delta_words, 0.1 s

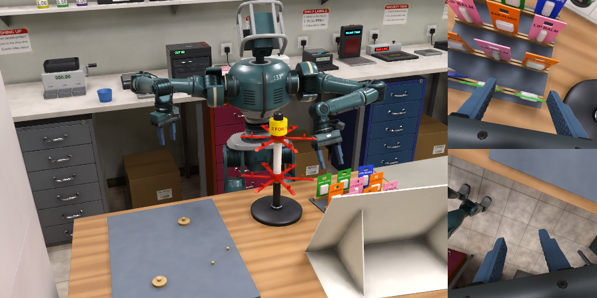R -241 659 1523, 1 100 1, -65 1 -76, 46. L 385 748 1447, 20 88 -43, -91 1 -41, 73. Base. Camera 907, -1 42 91, 100 3 0

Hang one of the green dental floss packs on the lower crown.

R right 0 L left 19 down 9 near 7 tipnear 3 cw 2 tipright 1
